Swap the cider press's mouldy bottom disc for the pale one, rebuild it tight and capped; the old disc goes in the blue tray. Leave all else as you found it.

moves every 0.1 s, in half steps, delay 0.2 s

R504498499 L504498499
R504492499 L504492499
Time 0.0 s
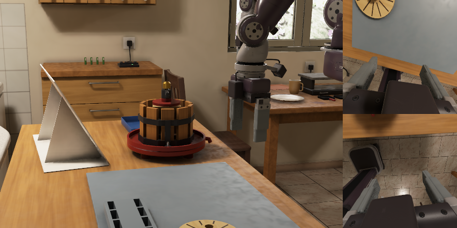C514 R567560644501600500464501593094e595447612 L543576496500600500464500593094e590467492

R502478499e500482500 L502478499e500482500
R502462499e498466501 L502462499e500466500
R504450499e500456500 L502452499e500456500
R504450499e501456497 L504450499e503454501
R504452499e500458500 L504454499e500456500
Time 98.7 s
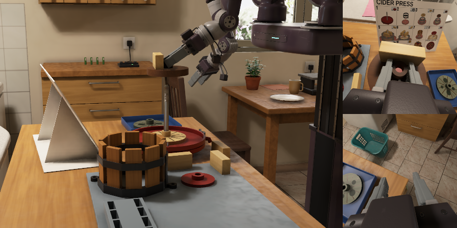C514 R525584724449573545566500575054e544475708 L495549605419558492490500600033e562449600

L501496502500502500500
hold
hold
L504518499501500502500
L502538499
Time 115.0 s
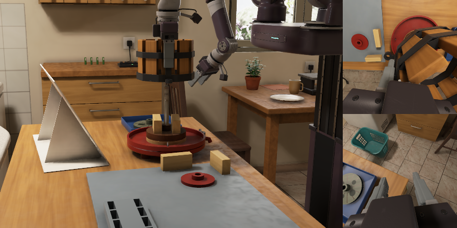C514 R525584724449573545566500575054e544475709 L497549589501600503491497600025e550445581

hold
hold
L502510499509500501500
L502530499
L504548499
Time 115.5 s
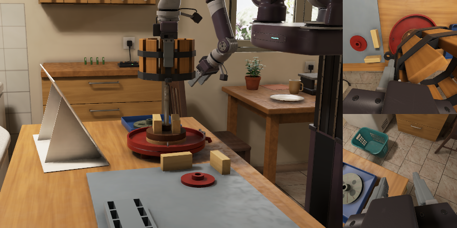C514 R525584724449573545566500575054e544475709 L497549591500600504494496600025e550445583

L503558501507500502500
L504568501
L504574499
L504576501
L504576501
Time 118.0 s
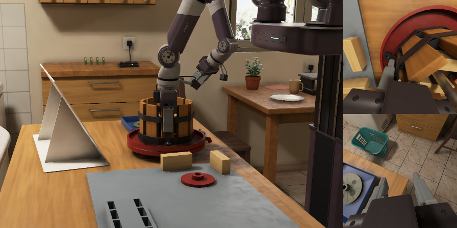C514 R525584724449573545566500575054e544475709 L497599591499600505493495600025e535482584

L502506495496500499500
hold
hold
hold
L501494497506500500500
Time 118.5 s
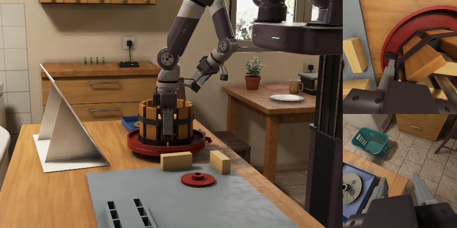C514 R526584724449573545566500575054e544475708 L497601590499600501493499600024e535485585

hold
hold
L501494497503500501500
L504492499506500500500
L503492497506500500500
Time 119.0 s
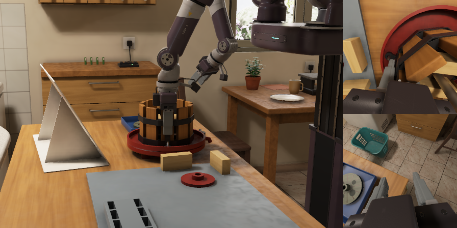C514 R525584724449573545566500575054e544475708 L497601590500600502493498600024e535485584

hold
hold
L501498497498500501510
L501498497498500501508
L506500498
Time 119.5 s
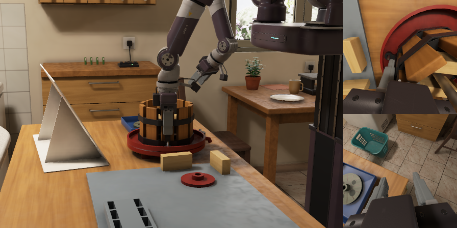C514 R525584724449573545566500575054e544475708 L497601590500600503493497600028e535485584

hold
L504494499498500501500
L504478499494500500500
L504456499494500500500
L504428499
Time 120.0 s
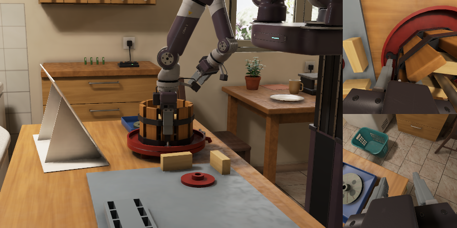C514 R525584724449573545566500575054e544475708 L497600590500600501493499600032e535484584

L504410499
L504408494
L510422486499498498500
L518450466499492498500
L526478448501488497500
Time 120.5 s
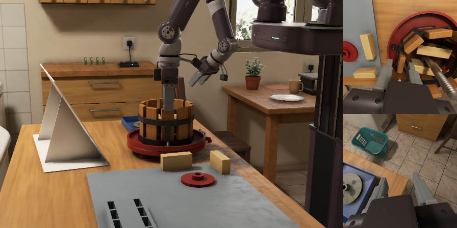C514 R525584724449573545566500575054e544475708 L498582590499600499493501600032e539468585

L533508433502484499500
L536532428502480499514
L534556435500482500500
L529572445500486500500
L524578455500488500500
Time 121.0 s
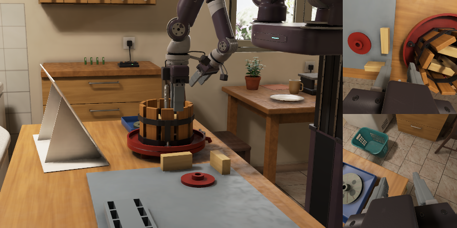C514 R525584724449573545566500575054e544475708 L505580574500600500479500598047e541462576

L521574463500490500500
L515558471500492500500
L512540479498494501500
L507520489499496503500
hold
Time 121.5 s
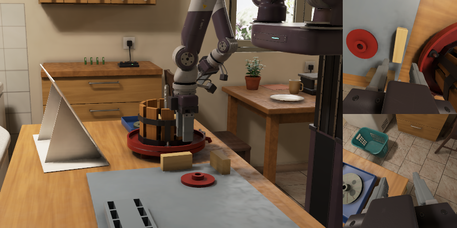C514 R525584724449573545566500575054e544475709 L510599564501600501470500595046e538477567

hold
hold
hold
L502516499
L502534499500502500500
L504542499
